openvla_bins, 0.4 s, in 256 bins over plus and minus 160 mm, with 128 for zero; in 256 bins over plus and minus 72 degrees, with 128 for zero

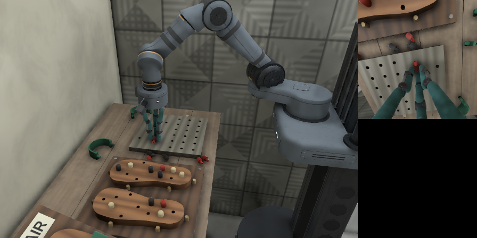R -87 60 1068, 0 84 54, -93 20 -30, 19. Camera 648, 0 -84 -54

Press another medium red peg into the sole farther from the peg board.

133 123 80 147 137 127 34
